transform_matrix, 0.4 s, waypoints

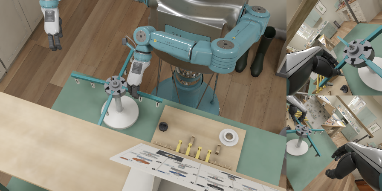R 426 -420 333, 0 0 -100, 94 34 0, 44, tips 15 17 124, 22 76 125, 4 76 125. L 464 -92 226, 9 7 -99, -99 -8 -9, 12, tips 14 -34 126, 22 -61 127, 4 -62 128. Base. Camera 1098 232 1400, -46 -21 -86, -38 92 -2
right matrix: -0.344 0.939 0.004 0.426 0.939 0.344 -0.001 -0.420 -0.002 0.003 -1.000 0.333; gripper: 0.044; thumb: 0.015 0.017 0.124; index: 0.022 0.076 0.125; middle: 0.004 0.076 0.125
left matrix: 0.082 -0.993 0.085 0.464 -0.994 -0.076 0.075 -0.092 -0.068 -0.091 -0.994 0.226; gripper: 0.012; thumb: 0.014 -0.034 0.126; index: 0.022 -0.061 0.127; middle: 0.004 -0.062 0.128
base: 0.000 0.000 0.000

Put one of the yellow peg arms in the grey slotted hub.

right matrix: -0.344 0.939 0.003 0.426 0.939 0.344 -0.001 -0.420 -0.002 0.002 -1.000 0.333; index: 0.022 0.075 0.125
left matrix: -0.373 -0.921 0.109 0.503 -0.925 0.378 0.026 -0.098 -0.065 -0.092 -0.994 0.226; gripper: 0.020; thumb: 0.015 -0.029 0.124; index: 0.021 -0.064 0.125; middle: 0.004 -0.064 0.126
